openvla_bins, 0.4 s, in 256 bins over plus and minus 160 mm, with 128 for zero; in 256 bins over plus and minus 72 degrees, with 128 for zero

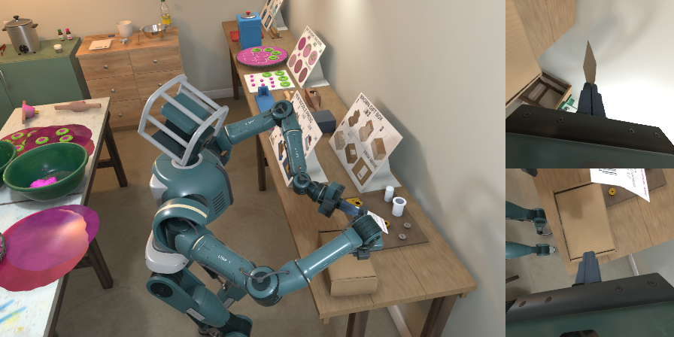R 316 256 1214, 10 47 88, 99 -11 -5, 0. L 342 146 1296, 85 45 -29, 25 -82 -51, 0. Base. Camera 1156, -6 -80 -60

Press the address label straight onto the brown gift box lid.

166 145 164 118 127 127 0 94 172 140 136 111 129 0 128 128 128
